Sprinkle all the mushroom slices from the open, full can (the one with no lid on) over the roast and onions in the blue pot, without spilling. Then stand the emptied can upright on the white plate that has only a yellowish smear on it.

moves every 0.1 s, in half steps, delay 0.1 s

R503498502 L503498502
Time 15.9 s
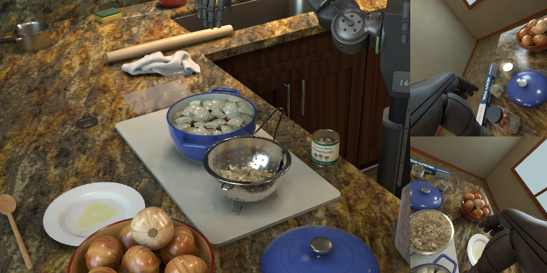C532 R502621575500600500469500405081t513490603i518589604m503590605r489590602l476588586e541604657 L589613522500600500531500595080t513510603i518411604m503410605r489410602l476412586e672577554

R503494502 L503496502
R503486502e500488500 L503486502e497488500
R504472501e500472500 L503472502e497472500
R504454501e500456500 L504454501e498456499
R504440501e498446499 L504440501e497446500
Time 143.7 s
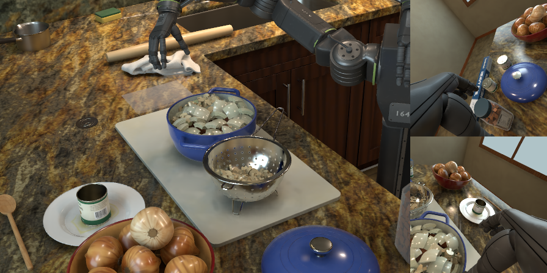C532 R470661611527594478438499421081t513489603i518589604m503590605r490590602l477588586e537643666 L589635522500600500531500595080t513510603i518411604m503410605r489410602l476412586e672599554

hold
hold
hold
hold
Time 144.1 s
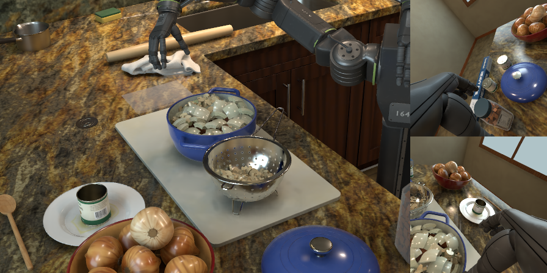C532 R470661611527594478438499421081t513489603i518589604m503590605r490590602l477588586e537643666 L589635522500600500531500595080t513510603i518411604m503410605r489410602l476412586e672599554

hold
hold
hold
hold
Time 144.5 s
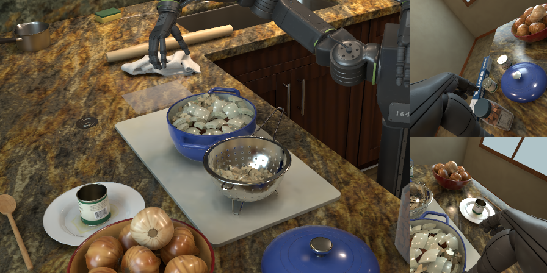C532 R470661611527594478438499421081t513489603i518589604m503590605r490590602l477588586e537643666 L589635522500600500531500595080t513510603i518411604m503410605r489410602l476412586e672599554

hold
hold
hold
hold
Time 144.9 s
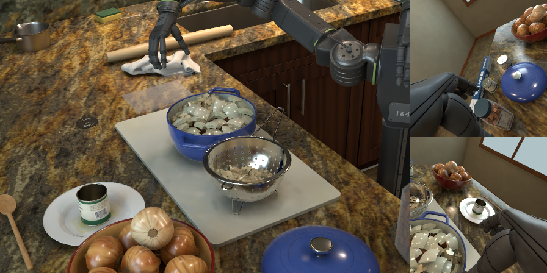C532 R470661611527594478438499421081t513489603i518589604m503590605r490590602l477588586e537643666 L589635522500600500531500595080t513510603i518411604m503410605r489410602l476412586e672599554

done
